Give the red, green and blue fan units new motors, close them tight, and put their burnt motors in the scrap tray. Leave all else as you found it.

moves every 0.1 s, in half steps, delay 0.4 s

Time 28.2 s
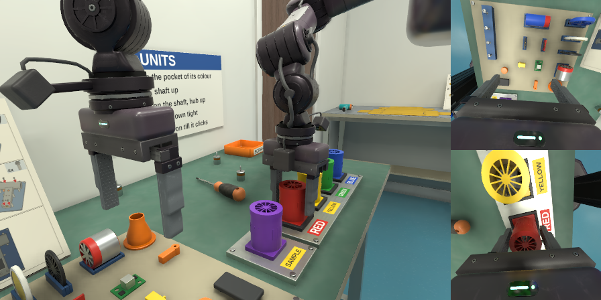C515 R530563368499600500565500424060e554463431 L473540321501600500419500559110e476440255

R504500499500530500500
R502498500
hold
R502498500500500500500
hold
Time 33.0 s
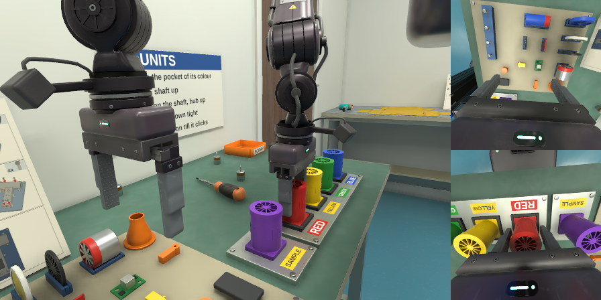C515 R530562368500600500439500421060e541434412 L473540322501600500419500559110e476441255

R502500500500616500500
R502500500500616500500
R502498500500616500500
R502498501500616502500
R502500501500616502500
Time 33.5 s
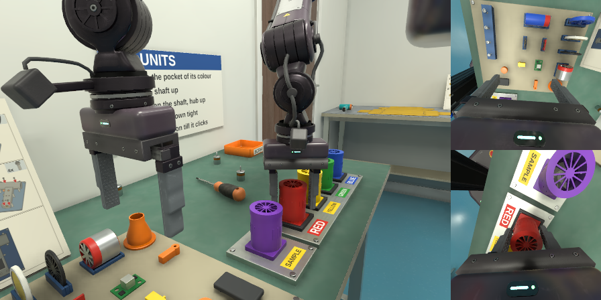C515 R530562368501600500402501519060e546447424 L473540322500600500419500559110e476441255

R502500500500618500500e514532509
R502500500500618500500e507516502
R504498499500616500500
R502498500500616500500
R502500501500616500500
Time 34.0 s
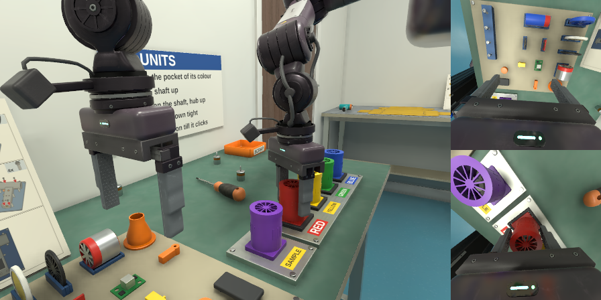C515 R530562368500600500475500597060e552458430 L473540322500600500419500559110e476441255

R502500501500616500500e511522504
R502500500500618500500e500504498
R502498500500618500500e497498497
R504498499500616500500e500500500
R502498500500616500500e500502498
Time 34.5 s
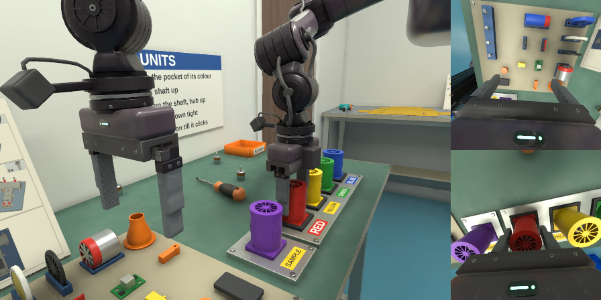C515 R530562368500600499576500565060e556466432 L473540322501600500419500559110e476440255

R502500501500616500500e495494497
R502500501500618500500e498498499
R502498500500618500500e498498499
R502498500500618500500e502506500
R502500501500616500500e509516502
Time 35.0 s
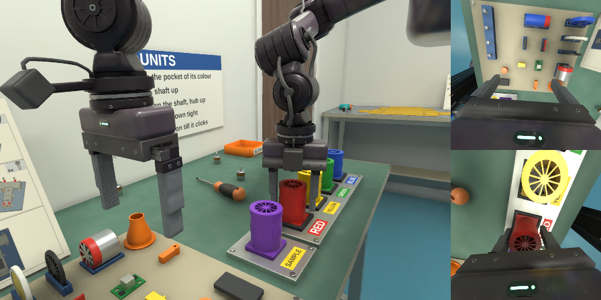C515 R530562368500600500592500460060e556467432 L473540322500600500419500559110e476440255

R504500501500608500486
R504498501500568500500
hold
R502500500
R502500500500500500500
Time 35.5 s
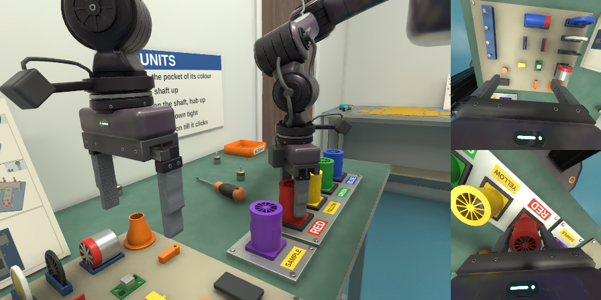C515 R530563368500600500505500400060e556468431 L473540322501600500419500559110e476440255

hold
hold
R502500500500500500494
hold
hold
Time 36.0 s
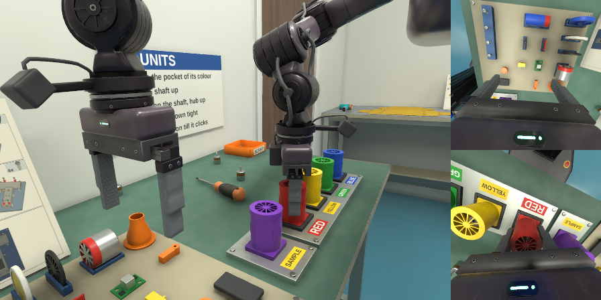C515 R530562368500600500485500401051e558470432 L473540322500600500419500559110e476440255

R502500500500450500500
R502500500500400500500e485472499
R502500500500384500500
R502500500500382500500e485468497
R501500498498382500500
R503500497498384500500e481460490
R503500497500384500500
R504500499500382500500
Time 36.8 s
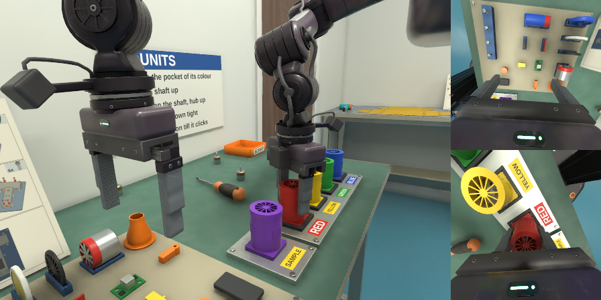C515 R530562368500600500553500415051e555466431 L473540322500600500419500559110e476441255

R504500499500382500500
R504500499500382500500e481462482
R504500499500384500500
R504500499500384500500
R506500499500382500500e481460474
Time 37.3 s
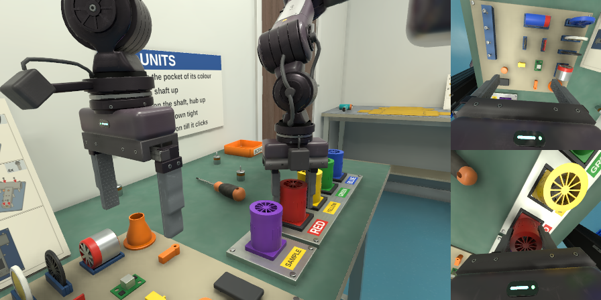C515 R530562368500600500599500511051e551456429 L473540322501600500419500559110e476441255

R506500499500382500500
R506500501500384500500
R504500501500384500500e493484487
R504500501500382500500e500504502
R504500501500382500500e500502502
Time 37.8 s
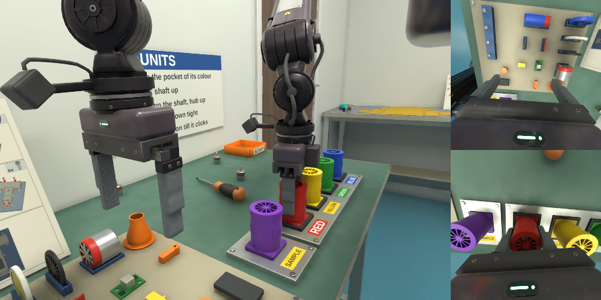C515 R530562368500600500533500594051e546445423 L473541322501600500419500559110e476441255

R504500501500384500500e497496495
R504500499500384500500e500504502
R504500499500382500500e500500498
R504500501500382500500e496494493
R502500500500382500500e497494495
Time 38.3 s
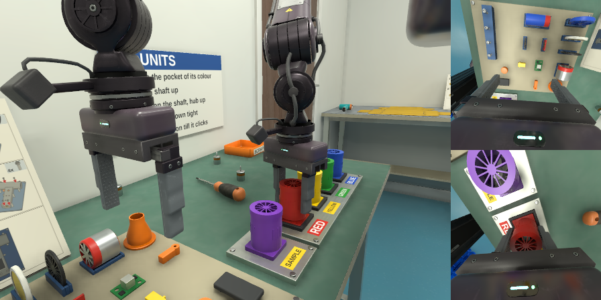C515 R530562368500600500430500571051e544441419 L473540322501600500419500559110e476441255

R502500500500384500500e496494493
R502500500500382500500
R502500500500390500510
R502500500500432500509
hold
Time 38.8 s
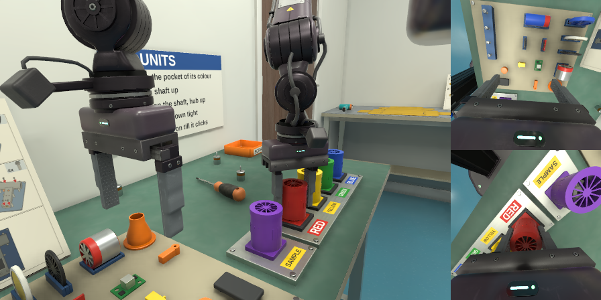C515 R530562368500600501405500468051e543439418 L473540322500600500419500559110e476440255

hold
hold
hold
R502498501500500500500
hold
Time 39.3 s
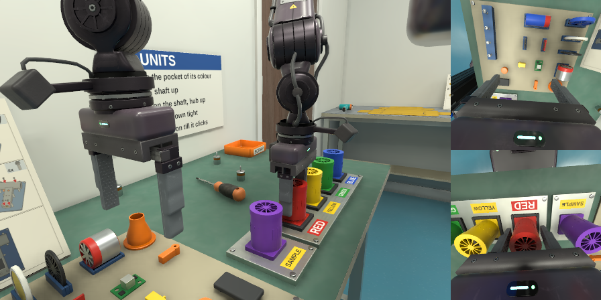C515 R530562368500600501443501418060e541435413 L473540321501600500419500559110e476440255

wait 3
R502498500500550500500
R502498500500600500500
R502500501500616500500
R502500501500616500500
R504500499500616502500
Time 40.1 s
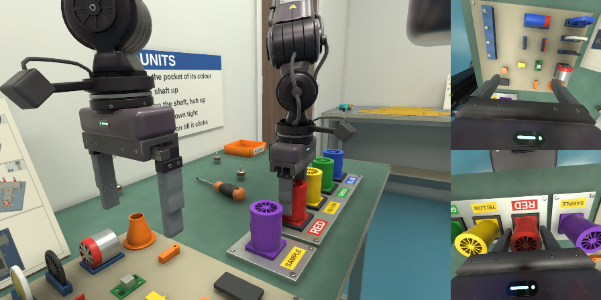C515 R530562368500600501443501418060e541435414 L473540322500600500419500559110e476440255

R504500499500616502500
R502500500500618500500
R502498500500618500500
R502498501500616500500
R502500501500616502500
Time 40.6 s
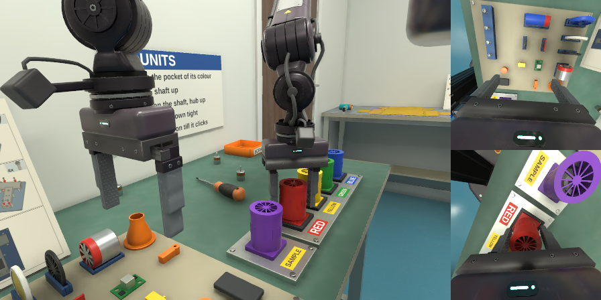C515 R530562368500600500400500508060e545445422 L473540322501600500419500559110e476440255

R502500500500616502500e515532513
R503500497500616500500
R502498500500616500500
R502498501500618500500
R502500501500618500500
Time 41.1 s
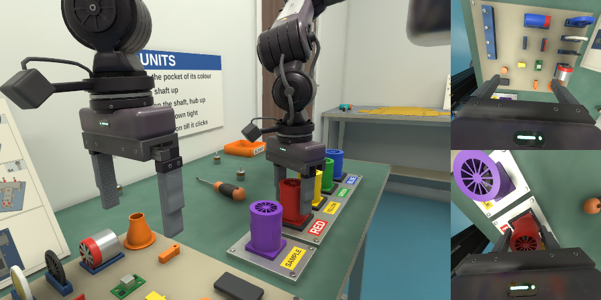C515 R530562368500600500464500593060e551456429 L473540322501600500419500559110e476440255

R504500499500616500500e506514501
R502500500500616500500e500502498
R502498500500616500500e498496499
R502500501500618500500e500500500
R502498501500618500500e498496499
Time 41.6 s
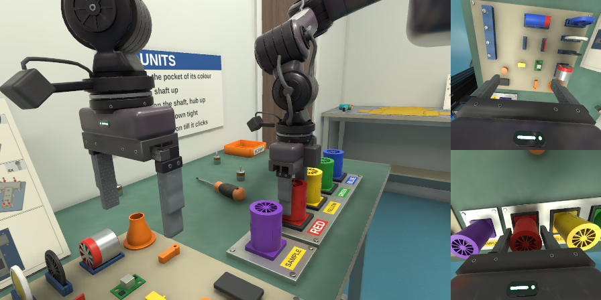C515 R530562368500600499568500573060e556466432 L473540322501600500419500559110e476440255

R502498501500618500500e500502498
R502498500500616500500e495496495
R502500500500616500500e500504498
R502500500500616500500e498498499
R504500501500618500500e500502500
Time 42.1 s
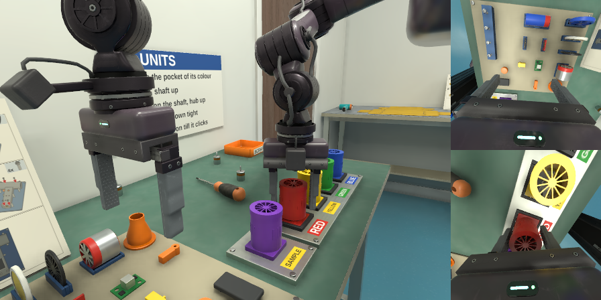C515 R530562368500600500595500470060e556466432 L473540322501600500419500559110e476440255

R502498501500610500486
R502498501500568500500
hold
hold
R504500499
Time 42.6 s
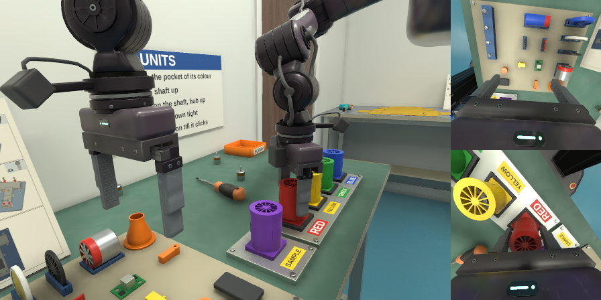C515 R530562368500600500515500401060e555466431 L473540322501600500419500559110e476440255

hold
hold
R504500499500500500494
hold
hold
R502500500500450500500
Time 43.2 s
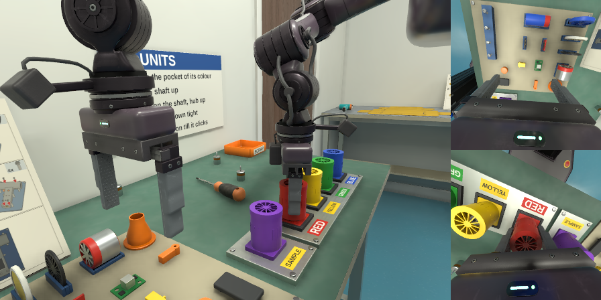C515 R530562368500600501485501401051e557468431 L473540322501600500419500559110e476441255

R502500500500400500500e485468497
R504500499500384500500
R504500499500384500500
R504500499500384500500e484464494
R504500499500382500500
R504500499500382500500
R504500499500384500500e482462486
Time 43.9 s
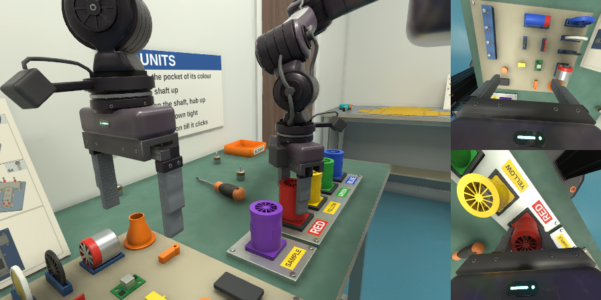C515 R530562368499600500543501410051e554463431 L473540322500600500419500559110e476440255

R504500499500382500500
R504500499500382500500
R504500499500384500500
R504500499500384500500e481458474
R504500499500382500500
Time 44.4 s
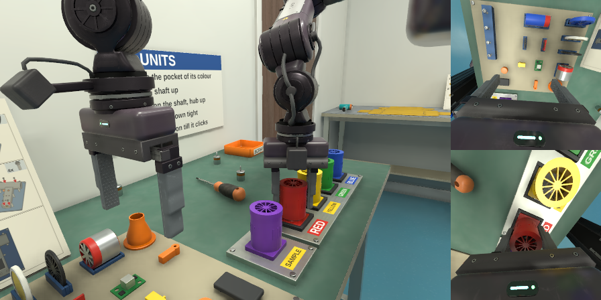C515 R530562368499600500600501499051e550453428 L473540322501600500419500559110e476441255

R504500499500382500500e490476482
R504500499500382500500e493486487
R504500499500384500500e493492489
R502500500500384500500e500504500
R502500500500382500500e500502500
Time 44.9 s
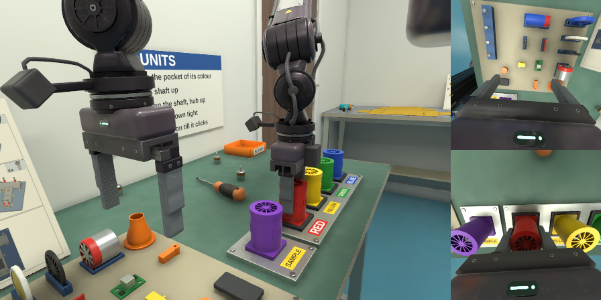C515 R530562368500600500544500590051e545442421 L473540322500600500419500559110e476441255

R504500499500382500500e500502500
R502500500500384500500
R504500499498384500500e500494498
R504500499498382500500e500500500
R504500499500382500500e497498497
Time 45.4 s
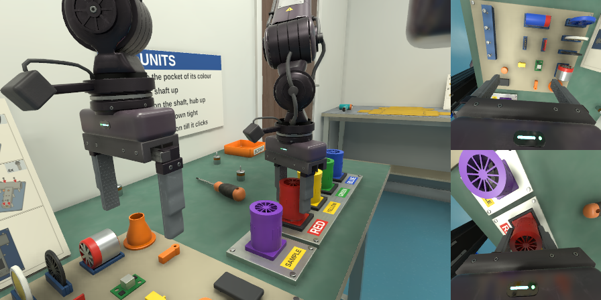C515 R530562368501600500438500579051e544440420 L473541322501600500419501559110e476441255

R504500499500384500500
R504500499500384500500
R504498499500390500500
R504492499500432500500
R502480500500478500500
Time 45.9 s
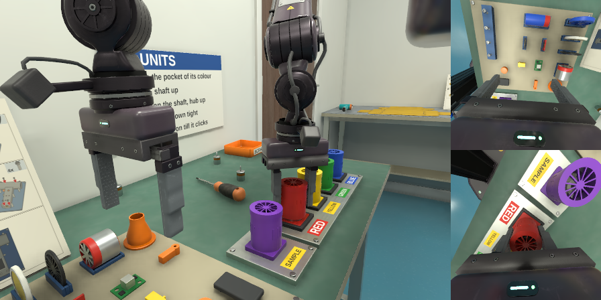C515 R530562368500600501402500478051e543439418 L473540322501600500419500559110e476440255

R502462501
R502450501
R500442502
R500438500
R502452500
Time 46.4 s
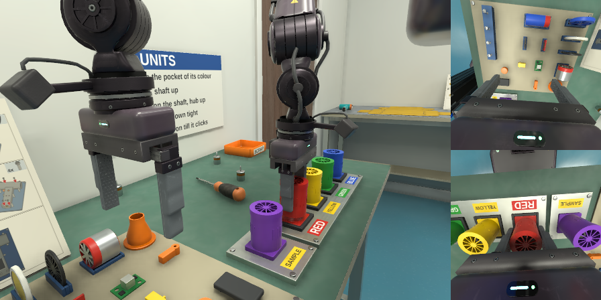C515 R530560368500600500443500418051e541431412 L473540321501600500419500559110e476440255

R504472499
R502486501
hold
hold
hold
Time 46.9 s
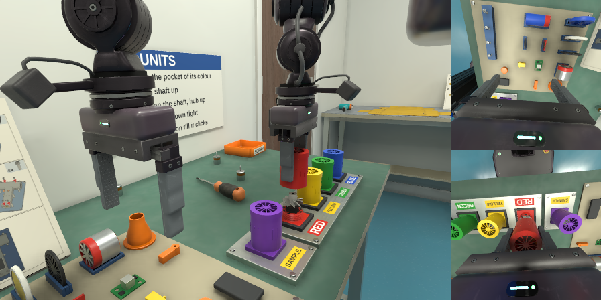C515 R530545368500600500443500418051e546420415 L473540322500600500419500559110e476440255

R503500512500514500500
R504498526500534500500
R504498544500560502500
R505498563500584502500 L505498503500500502460
R505498573500598500500 L515498511500500502460
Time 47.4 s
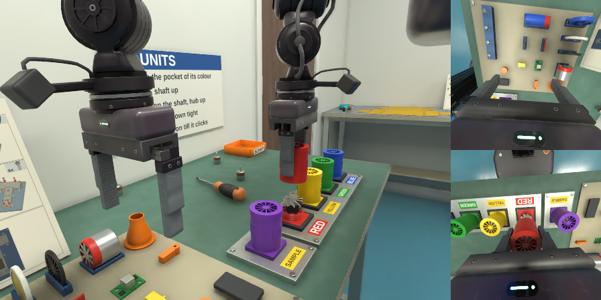C515 R530544368500600500443500418051e547419415 L473540322501600500419500559110e476440255

R506498575500602500500 L527498520500500500460
R504496575500602500500 L548498536
R503496573500604500500e563530565 L565498550500500500460
R504498575500604500500e563536559 L578500559500500500460
R504498577500604502500e560526545 L581498563500500500460
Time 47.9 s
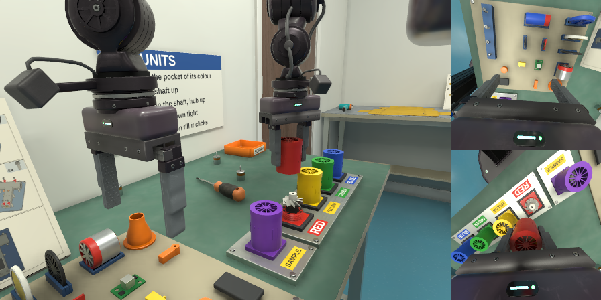C515 R531543381500600501405500468051e555421428 L474540322500600500419500559109e475440256

R504496575502604501500e556518536 L581498563e480496604
R503496573502602500500e550518529 L583498562e487498610
R504500569500596500500e545518524 L583498562e496504612
R503508563500590500500 L581500563e504510610
R503532549500570500500e525546519 L581500563e516514609
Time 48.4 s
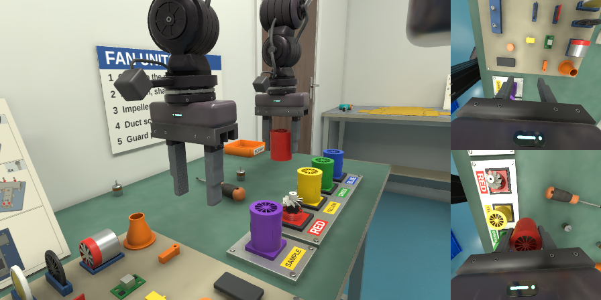C515 R531543402500600500422500563051e572428444 L491540336500600500419500559043e469440274

R502558533500548500500e516572515 L578500561e521512606
R502576516502524501500e500576508 L576502560e530514600
R501580504502506501500 L573508555e536518592
R501566496 L554526538
R501544494 L532538523
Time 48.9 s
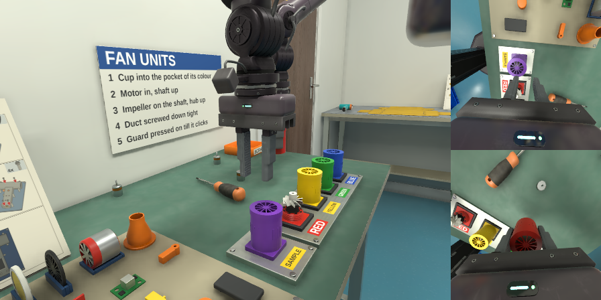C515 R531546420501600499497501600051e584435451 L513540354500600500419500559030e469441305

R499528494 L514536509
R499520496500500500515 L504528499
hold
hold
R502500500 L500500498
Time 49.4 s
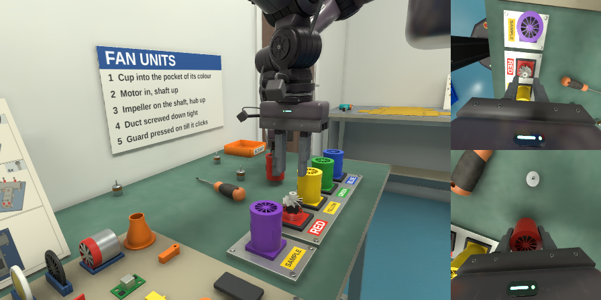C515 R531565423500600500508500600051e583450452 L530546368500600500419500559030e477447327

hold
hold
hold
hold
hold
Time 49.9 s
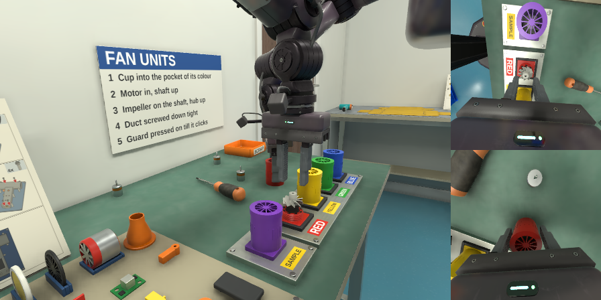C515 R531568423500600500508500600066e582452451 L530549368500600500419500559030e477449328

R499498496
hold
R499498496
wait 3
R501488498500510500500 L501508496
R501474498500522500500 L503518495
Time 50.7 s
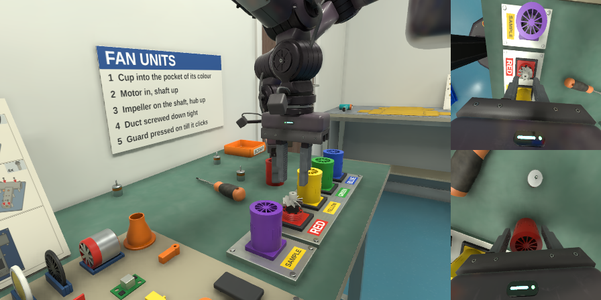C515 R531568423500600500508500600066e582452451 L530550368500600500419500559030e477449328

R500454498500540500500 L503524495
R499438496500556500500e514476505 L501528498
R501426496500566500500 L500524498
R501424498500570500500 L500516498
R501432498500564500500 L501508498
R500442498500552500500
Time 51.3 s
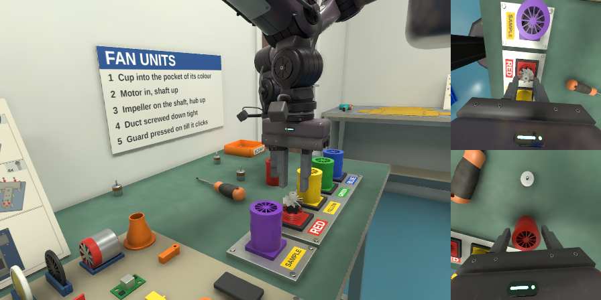C515 R531562423500600500525500597066e584450452 L530553368500600500419500559030e478452328

R500460498500536498500
R500476498500522498500 L499498496500498500477
R501488496502510500500
R501496496502504500500
hold
